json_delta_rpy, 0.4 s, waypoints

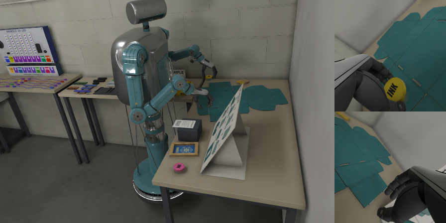R 388 -131 118, 15 7 -99, 89 42 17, 30, tips 16 24 124, 21 69 126, 4 70 125. L 349 345 103, 0 0 -100, -100 0 0, 45, tips 15 -13 124, 21 -74 125, 4 -72 125. Base. Camera 625 -1425 811, -30 83 -47, 95 27 -12

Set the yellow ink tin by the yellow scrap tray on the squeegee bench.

{"right": {"position": {"x": 0.9, "y": -0.9, "z": -0.2}, "rotation": {"roll": 0.1, "pitch": 0.0, "yaw": 0.0}, "thumb": {"thumb_x": 0.0, "thumb_y": 0.3, "thumb_z": -0.1}, "index": {"index_x": 0.0, "index_y": 0.1, "index_z": 0.0}, "middle": {"middle_x": 0.0, "middle_y": -0.4, "middle_z": 0.2}}, "left": {"position": {"x": 0.4, "y": -0.6, "z": 0.0}, "rotation": {"roll": 0.2, "pitch": 0.1, "yaw": -0.3}, "grip": 0.32, "thumb": {"thumb_x": 1.7, "thumb_y": -17.1, "thumb_z": -1.7}, "index": {"index_x": -0.9, "index_y": 11.3, "index_z": -2.1}, "middle": {"middle_x": 0.3, "middle_y": 6.1, "middle_z": -1.5}}, "base": {"forward": -20.3, "left": 32.5, "turn_left": 6.8}}
